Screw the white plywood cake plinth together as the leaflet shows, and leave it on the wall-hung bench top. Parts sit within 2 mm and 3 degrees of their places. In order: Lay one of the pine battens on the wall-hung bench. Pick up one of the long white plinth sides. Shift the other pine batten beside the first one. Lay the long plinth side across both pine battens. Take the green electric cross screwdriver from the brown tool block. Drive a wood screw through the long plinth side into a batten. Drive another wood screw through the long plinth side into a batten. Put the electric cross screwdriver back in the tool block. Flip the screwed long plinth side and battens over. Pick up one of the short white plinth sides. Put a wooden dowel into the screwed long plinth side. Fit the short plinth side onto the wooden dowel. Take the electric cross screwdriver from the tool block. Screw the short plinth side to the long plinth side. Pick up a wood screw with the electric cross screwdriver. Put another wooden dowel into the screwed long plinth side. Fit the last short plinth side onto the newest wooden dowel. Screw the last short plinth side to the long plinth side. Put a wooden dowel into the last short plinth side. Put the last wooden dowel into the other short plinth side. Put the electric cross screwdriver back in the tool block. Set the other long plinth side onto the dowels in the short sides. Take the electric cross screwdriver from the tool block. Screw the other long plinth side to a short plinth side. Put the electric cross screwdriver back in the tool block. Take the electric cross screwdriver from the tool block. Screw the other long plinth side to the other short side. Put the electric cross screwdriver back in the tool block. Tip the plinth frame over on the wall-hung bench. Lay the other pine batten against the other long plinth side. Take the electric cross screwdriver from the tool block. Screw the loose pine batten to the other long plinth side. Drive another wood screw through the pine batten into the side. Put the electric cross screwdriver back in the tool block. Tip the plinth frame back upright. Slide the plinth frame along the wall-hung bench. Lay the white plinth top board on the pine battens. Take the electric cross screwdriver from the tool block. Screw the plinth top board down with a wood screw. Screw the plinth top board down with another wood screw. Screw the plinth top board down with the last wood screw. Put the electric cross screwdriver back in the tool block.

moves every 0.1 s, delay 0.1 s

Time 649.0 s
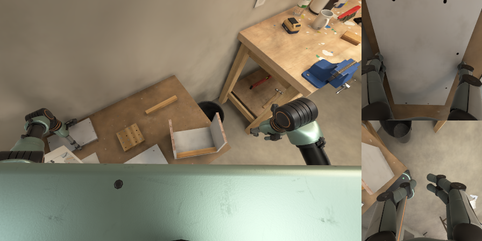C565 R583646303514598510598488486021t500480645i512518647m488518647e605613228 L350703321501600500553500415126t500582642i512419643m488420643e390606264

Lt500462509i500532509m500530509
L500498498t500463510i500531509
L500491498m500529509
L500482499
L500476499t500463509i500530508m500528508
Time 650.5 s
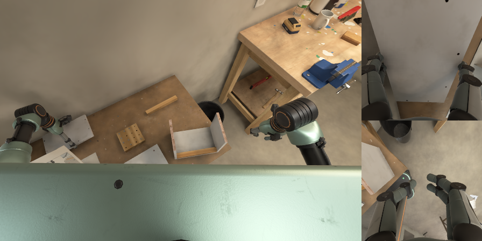C565 R584646303514598510598487486021t500480645i512518647m488518647e606612227 L351692321501600500553500415126t500582641i512420643m488420643e385604256

Lt500466509i500527508m500524507
R499499501500499501500t500492500i500508500m500509500 L504496500500499499500t500468509i500525508m500523507
R495498503500498504500t500483500i500517500m500517500 L511493502501498497500t500467509i500526508m500524507
R490497506501497507500t500476500i500524500m500524500 L519488505502496494500t500465509i500528508m500525507
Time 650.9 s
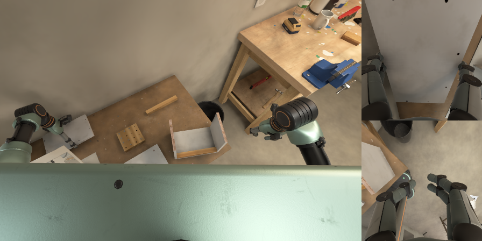C565 R583646304513599510598489487028t500477645i512522647m488521647e605613228 L352692321502600501553499415126t500582641i512420643m488420643e385604255

R485496510501495510500t500473500i500527500m500527500 L527484507503494490500
R481496513501493512500t500473500i500528500m500529500 L534481510504493488500
R477495516502492514500t500472500i500529500m500529500 L540478512504492486500t500462509i500530508m500527508
R475495518502492515500t500476499i500528497m500528497 L544477513503492484500m500528508
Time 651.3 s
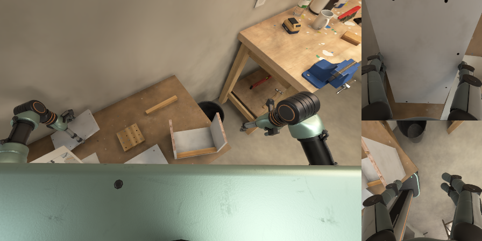C565 R575644309497599512600503495091t500445646i512553648m488553648e606613232 L364686325516598506560495420126t500582641i512420643m488420643e384603252

R475494518501492516500t500476494i500528492m500527492 L544476513503492483500t500461509i500531508
R475494518501492516500t500481492i500522490m500522490 L544477513503492483500
R476494517502492516500t500484491i500514492 L544476513502493483500i500532509m500529509
R476495517502492515500 L544477513502493483500t500460510
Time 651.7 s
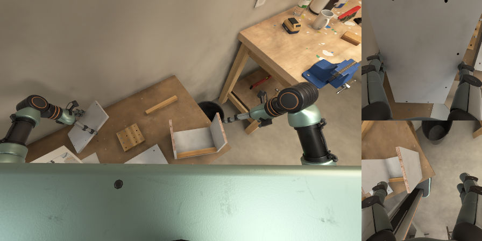C565 R562642317471595512596528508126t500415639i512586639m488586639e602616240 L386675332541590514567481428126t500582641i512420643m488420643e383603249

R475495517502492515500t500495497 L544477513501493482500
R475495517502492515500 L543478512501494482500
R475495518502492516500 L545477514501494482500t500462510i500531509m500528508
R476495518501492515500 L544477513500494483500t500464510i500530509m500527508
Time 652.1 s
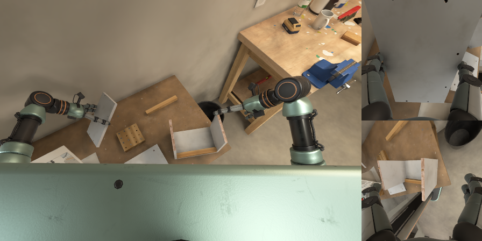C565 R552640324452587509587546519126t500410636i512589637m488588637e596619246 L403667337559579520567467434126t500582642i512420643m488420643e384604249

R476495517501492515500 L544477513499495482500
R475495517502492515500 L545477513499496482500t500465509i500528508m500525507
R475495517502492515500 L545478514499496482500
R475495518502492515500 L545477513499496482500i500529509m500526508
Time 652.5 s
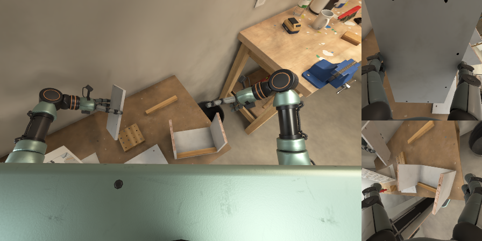C565 R539638333431572503570565531126t500410636i512589637m488589637e585622256 L424657344577559524560447440126t500582642i512419643m488419643e391610252

R474495518501492516500 L545477513498497481500t500460509i500534509m500530509
R475495517501492515500 L544478513498498482500t500456509i500537509m500534509
R475495518502492515500 L545478514498498482500
R475495518502492515500 L545478513497499482500
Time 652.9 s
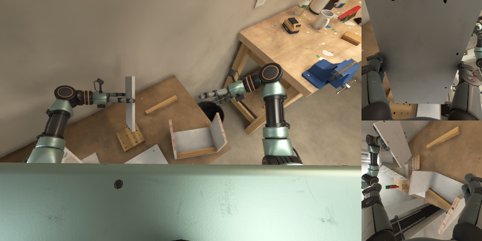C565 R529636340418557495551577538126t500410636i512589637m488589637e578622264 L441648350588540526547433443126t500581642i512419643m488419643e399614255

R475495518502492515500 L545478513497500482500
R474495518502492515500 L545478513497500482500
R474495518502492515500 L546478514497500481500t500458509i500536509m500533509
R475495517501493514500 L544479513497501482500t500459509m500532509
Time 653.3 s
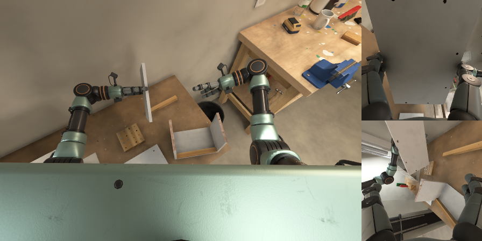C565 R518634348408537486528585545126t500410636i512589637m488589637e569619275 L461639356595516525528420447126t500581642i512419643m488419643e411619262

R478496515501494513500 L539481511497502485500
R479496513501494512500 L535482510498502486500t500461509i500535509m500531509
R483496511501495509500 L529485508498501488500
R488497508501497506500 L521489505498501492500
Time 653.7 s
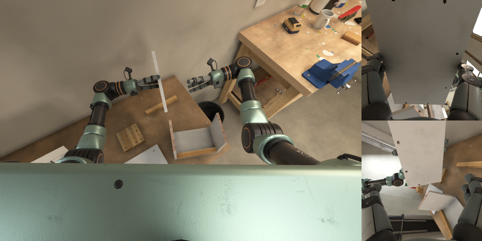C565 R508632354405520477506588548126t500410636i512589637m488589637e562612287 L477631361597495522507414450126t500581642i512419643m488419643e424621269

R491497504501498505500 L515491503499501494500
R495498501 L509494501t500462509i500534509m500530509
hold
R500499499500500500500
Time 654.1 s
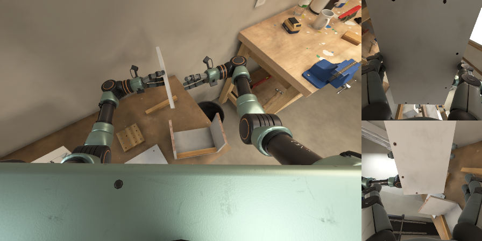C565 R505631357404514474500587549126t500410636i512589637m488589637e560607293 L482628363597489521501413451126t500581642i512419643m488419643e430621271

Lt500463509
hold
hold
R495500497
R490501495500501501500
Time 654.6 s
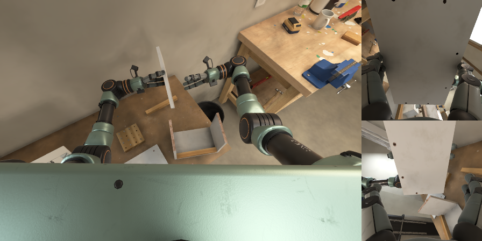C565 R505631357404514474500588548126t500410636i512589637m488589637e560607293 L482628363597489521501413451126t500581642i512419643m488419643e430621272

R483502493500502502500
R479503492500503502500
R476503492501503501500
R476503492501502501500
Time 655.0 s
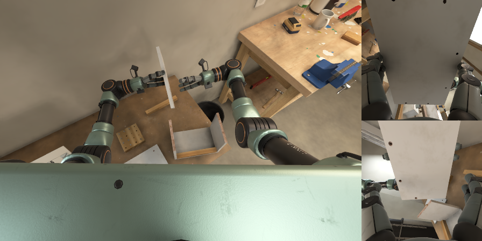C565 R497633355403512477499588548126t500410636i512589637m488589637e555611289 L482628363597489521501413451126t500581642i512419643m488419643e430621272

R479502493500502501500 L501498499499500499500
R483502494500501501500
R488501496 L501498499500500500500
R493500497
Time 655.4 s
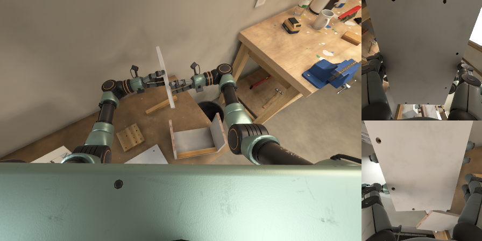C565 R489634353403511479499587549126t500410636i512589637m488589637e551612287 L482628363597488522500412452126t500581642i512419643m488419643e430621272

R497499498
R499499498
hold
hold
